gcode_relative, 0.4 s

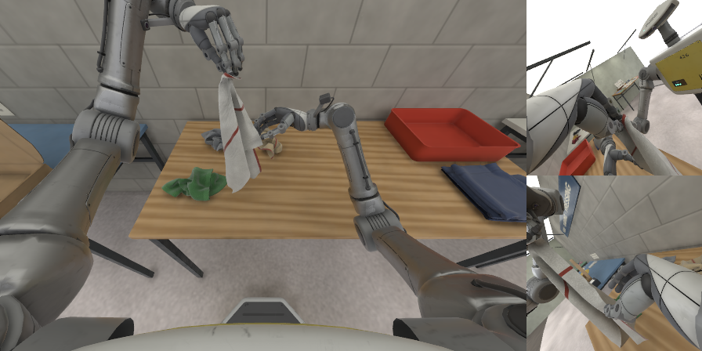R 601 8 299, -47 83 -31, 87 49 0, 32, tips 15 27 134, 25 75 136, 7 75 135, -11 76 131. L 576 75 482, -33 -47 -82, 47 67 -58, 0, tips 17 -39 135, 25 -54 136, 9 -55 137, -12 -51 131. Base. Head 0 49. Camera 135 0 622, 66 0 -75, 0 -100 0

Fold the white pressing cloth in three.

T1 G91 G1 X5.0 Y-8.9 Z3.5 A0.0 B0.0 C0.0 S32.4
